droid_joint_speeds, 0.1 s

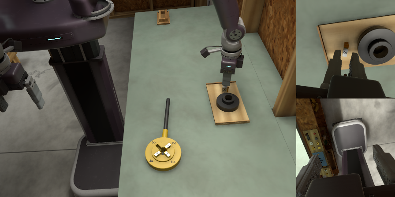R joints -33 29 10 117 0 24 33, 350 3 282, 0 0 -100, 0 -100 0, 94. L joints 85 66 22 70 0 22 -14, 97 629 69, 0 1 -100, 95 -32 0, 18. Torso joints 894. Base. Camera 829 396 757, -70 -7 -71, 1 99 -11

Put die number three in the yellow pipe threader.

[0.00, 0.00, 0.00, 0.00, 0.00, 0.00, 0.00, 0.00, 0.00, 0.25, -0.03, -0.20, 0.00, -0.03, 0.00, 0.81, 0.001, 0.000, 0.000, 0.00]
